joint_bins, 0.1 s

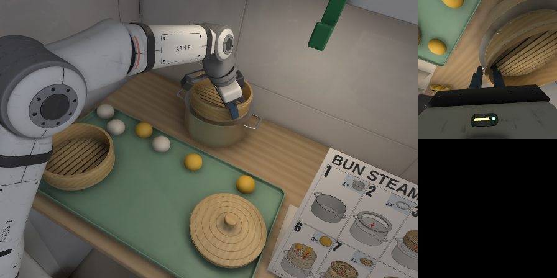R joints 3 25 80 -15 56 39, 702 -81 937, 32 -23 -92, 59 81 1, 22. Torso joints 288. Camera 145 -322 1432, 62 33 -72, 58 -80 13

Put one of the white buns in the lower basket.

128 126 124 129 134 127 51 128
